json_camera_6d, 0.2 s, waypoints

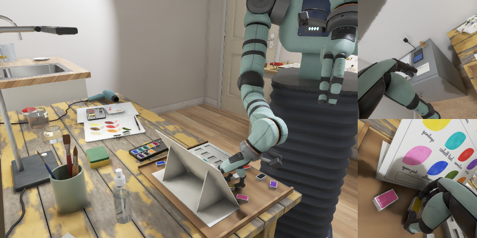R 145 202 701, 0 93 37, -100 -1 2, 15, tips 14 19 90, 14 58 91, 5 36 60. L 267 -50 439, 1 93 38, 48 -33 81, 81, tips 13 10 103, 18 -89 104, 3 -89 105. Base. Camera 1209, -1 -93 -37
{"right": {"position": [0.145, 0.202, 0.701], "rotation": [-0.020, 0.371, -0.929, -1.000, -0.005, 0.019], "gripper": 0.015, "thumb": [0.014, 0.019, 0.090], "index": [0.014, 0.058, 0.091], "middle": [0.005, 0.036, 0.060]}, "left": {"position": [0.267, -0.050, 0.439], "rotation": [-0.880, -0.170, 0.444, 0.475, -0.335, 0.814], "gripper": 0.081, "thumb": [0.013, 0.010, 0.103], "index": [0.018, -0.089, 0.104], "middle": [0.003, -0.089, 0.105]}, "base": [0.000, 0.000, 0.000]}

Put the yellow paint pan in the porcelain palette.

{"right": {"position": [0.142, 0.193, 0.702], "rotation": [0.007, 0.378, -0.926, -1.000, 0.000, -0.007], "gripper": 0.000, "thumb": [0.015, 0.025, 0.089], "index": [0.015, 0.051, 0.089], "middle": [0.005, 0.036, 0.057]}, "left": {"position": [0.267, -0.050, 0.438], "rotation": [-0.880, -0.169, 0.444, 0.475, -0.335, 0.813], "gripper": 0.081, "thumb": [0.013, 0.010, 0.103], "index": [0.018, -0.089, 0.104], "middle": [0.003, -0.089, 0.105]}, "base": [0.000, 0.000, 0.000]}
